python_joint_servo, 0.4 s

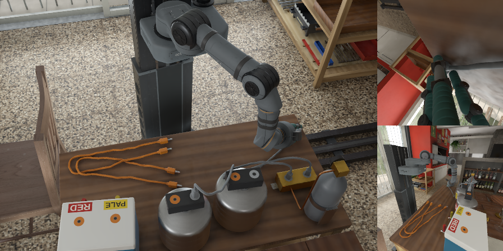R joints 1 -26 92 80 70 63 -98, 446 369 24, -30 75 -59, 23 -54 -81, 31. Torso joints 871. Base. Camera 1185 -429 1265, -58 25 -77, 39 92 1
arm.servo_j([0.015, -0.451, 1.607, 1.397, 1.225, 1.107, -1.712])
arm.gripper.move(0.031)
torso.move(0.871)
base.move(0.000, 0.000, 0.000)

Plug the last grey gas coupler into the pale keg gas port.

arm.servo_j([0.013, -0.453, 1.603, 1.404, 1.236, 1.101, -1.714])
arm.gripper.move(0.000)
